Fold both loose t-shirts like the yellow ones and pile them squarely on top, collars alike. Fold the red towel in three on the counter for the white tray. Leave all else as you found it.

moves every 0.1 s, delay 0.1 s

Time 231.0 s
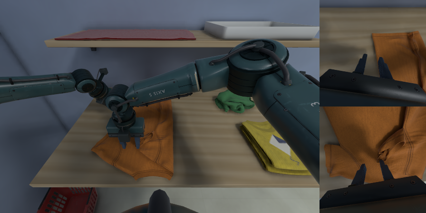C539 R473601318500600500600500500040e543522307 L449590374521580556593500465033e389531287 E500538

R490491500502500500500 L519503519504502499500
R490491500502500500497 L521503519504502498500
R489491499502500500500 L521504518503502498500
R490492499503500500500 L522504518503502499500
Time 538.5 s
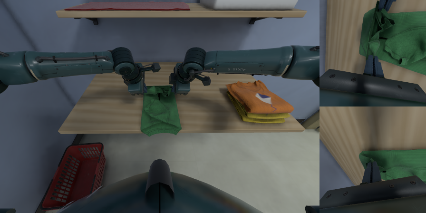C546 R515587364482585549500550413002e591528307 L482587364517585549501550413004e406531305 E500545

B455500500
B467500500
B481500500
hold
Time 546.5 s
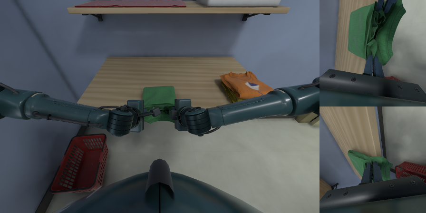C546 R515600344482563575501577436008e596542302 L482601343517563576501577436007e401545299 E500545

R501498500 L500496500
R500497500500500500507 L499496500500500500507
R500496499500500500500 L500496499499500500500
R500497498499500500506 L500497498499500500506
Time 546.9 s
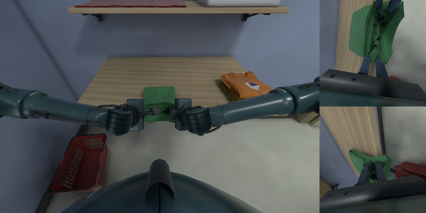C546 R516600343482563575501576436020e597542302 L482599343517563576501577436021e400544299 E500545

R500497498498500500500 L500498497499500500500
R500497497498500500500 L500498497498500500500
R500497496498500500500 L500497496497500500500
R501497495497500500500 L500496495497500500500
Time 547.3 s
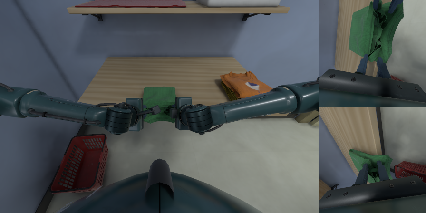C546 R515598342482565574501575434026e597541301 L482598342517565574501575434027e400543299 E500545

R500495493495500500500 L500496493495500500500
R500495491494500500500 L500495491494500500500
R500495490493500500500 L500494490493500500500
R500495490493500500500 L500495490493500500500
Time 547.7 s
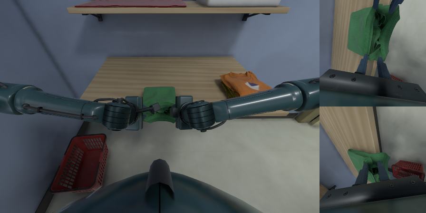C546 R516597339482570569501571429026e598538301 L482596339517570570501571429027e400541298 E500545

R500496492494500500500 L500496492495500500500
R500497494496500500500 L500497494496500500500
hold
hold
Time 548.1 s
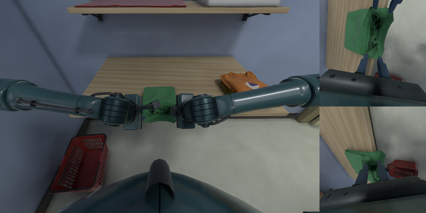C546 R516595336482575563501564423026e598536301 L482595335517575564501565424027e399539298 E500545

hold
hold
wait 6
R500498501498500500500 L500499501498500500500
R499496503496500500493 L500497503497500500493
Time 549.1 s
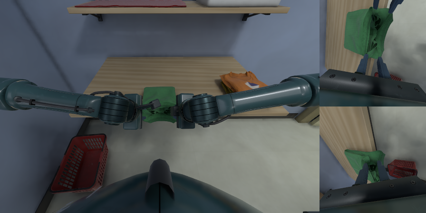C546 R516595335482576563501564423026e598536301 L482594335517576563501564423027e399538298 E500545

R500495506494500500500 L500496506495500500500
R500495508493500500489 L501495508493500501493
R499494511491500500500 L502495510490500501500
R499494512490500500495e497488501 L502495511489500500496
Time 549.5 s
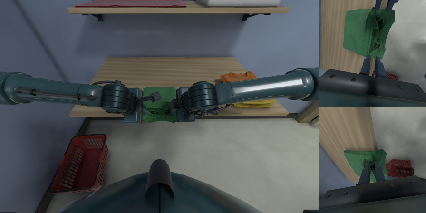C546 R516593338482581556501557418014e598534300 L482593338516581556501557418014e399536298 E500545

R499495512489500500500 L501496512489500500500
R500497511489500500500 L501497512490500500500
R500499513489500500500 L501498513490500500500
R500501514489500500500 L500500513489499500496
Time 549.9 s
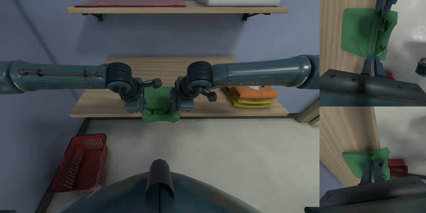C546 R515591343482589542501542409008e596530301 L483591343516589542501543410010e401533300 E500545

R500502514489500500500 L500502515489500500500e509496505
R501504515488500500491 L500504516488500500495
R500506515488500500500 L500505515489500500500
R499506513490500500500 L500506513490500500500
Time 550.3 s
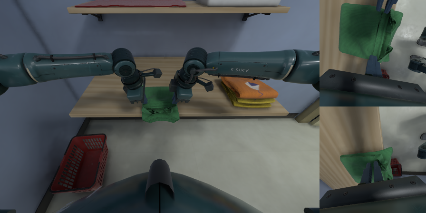C546 R515592350482595525501526403003e593530303 L483592349517595526501526404000e406532302 E500545

R500507508492500500500 L499507509492500500500
R500507505493500500500 L500507505493500500500
R500509502495500500500 L500509502494500500500
R500510500496500500500 L500510501496500500500
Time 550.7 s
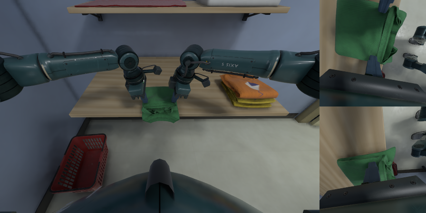C546 R515595353482597514501514401000e588533306 L483595352517598514501514401000e410535304 E500545

R500510499497500500500 L500509499498500500500
R500507498 L500507498499500500500
R501504494 L500505494
R501502490 L500502490
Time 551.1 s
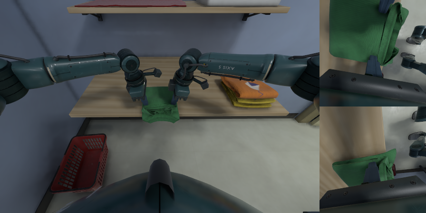C546 R515598352482598510501511401000e587535306 L483598352517598511501511401000e411537305 E500545

R500501488 L500501487
R500501486 L499501486
R500501486 L499501486
R500500487 L500500487
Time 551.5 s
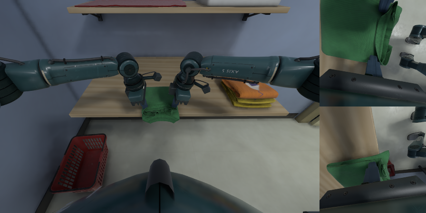C546 R515599347482598511501511401000e589535305 L483599346517598511501511401000e409537304 E500545

R500500488501500500500 L500500488
R500501488502500500500 L500500488502500500500
R500501488505500500500 L501501487505500500500
R500501488508500500500 L500502487508500500500e493495496
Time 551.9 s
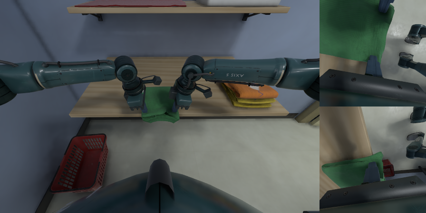C546 R515599342482598513501513401000e592535304 L483599341517598514501514401000e406537302 E500545

R500502488511500500500 L500503488511500500500
R500503488513500500500 L500502487513500500500
R500503487512500500500 L500503487512500500500
R500502487510500500500 L500503487510500500500
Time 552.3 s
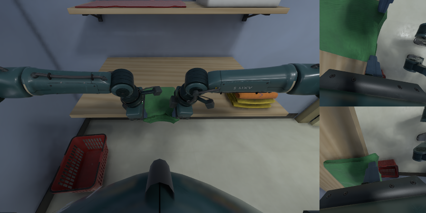C546 R515601336482594529501530405000e596534302 L483601336517594530501530405000e403536300 E500545

R500503487509500500500e503500498 L500504487509500500500
R500503487509500500500e501499499 L500503487509500500500
R500502487510500500500 L500502487509500500500
R500502487510500500511 L500502486510500500511
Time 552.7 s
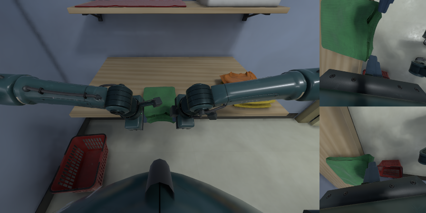C546 R515601331482589542501543410000e597534301 L483602330517589543501543410000e401538299 E500545

R500502488511500500500 L500502487511500500500
R500500488512500500523 L500501488512500500524
R500500488512500500500 L500500489512500500500e504507502
R500500491511500500512 L500500490510500500514e506504503
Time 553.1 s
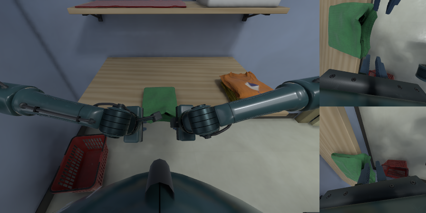C546 R515602325482580557501558418022e597537301 L483602325516580558501558419021e401541299 E500545

R500501493508500500500 L501500493508500500500e506506503
R500500495506500500500 L501500495506500500500e503507502
Le502503501
hold
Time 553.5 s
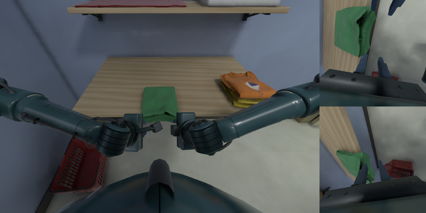C546 R515602323482573565501567425030e596540302 L483602322516573566501567426030e403543300 E500545

R500500500 L500500500
hold
R500500500500500500507 L500500500500500500507
R500500501501500500500 L500500501501500500500
R500501502502500500515 L499500503502500500517
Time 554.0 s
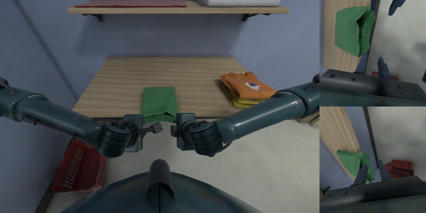C546 R515602323482573566501567426036e596541302 L483602322516573566501567426035e403543300 E500545

R500501504502500500500 L499501504502500500500
R500501506503500500522 L500502506503500500522
R500502508504500500500 L500502507504500500500
R500502509504500500521 L500502508504500500521
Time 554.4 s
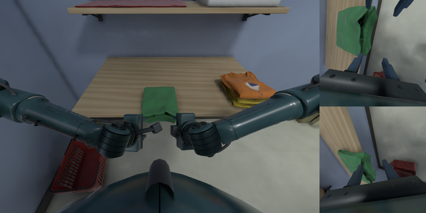C546 R515602324482571568501569428060e595541302 L483602324516571569501569428060e403544300 E500545

R500502509504500500500 L499502510503500500500
R500503509503499499513 L499502511503500500513
R499503511503499500500 L499502511503500500500
R500502512503500500507 L500502511503500500507
